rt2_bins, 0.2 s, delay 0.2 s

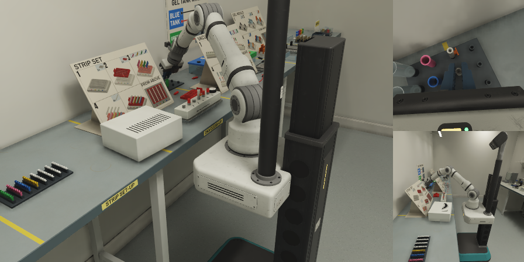R 750 -389 902, 58 -16 -80, -27 -96 0, 11. Base. Camera -444 1002 1463, 53 -73 -43, -82 -58 -2

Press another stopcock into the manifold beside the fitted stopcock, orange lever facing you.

0 127 128 140 128 126 128 255 128 128 128
